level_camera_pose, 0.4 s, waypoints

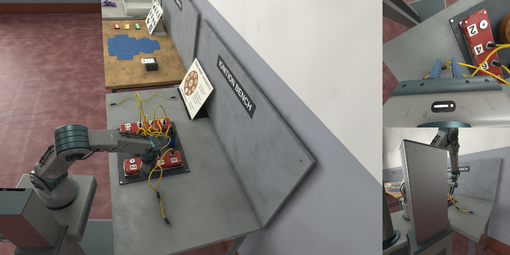R -156 1012 672, -23 97 3, 8 -1 100, 24. Base. Camera 1210, 6 71 71, 100 -9 0
R461753418477597503508499600024 B500500500

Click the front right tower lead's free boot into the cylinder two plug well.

R475764412497600505575499566024
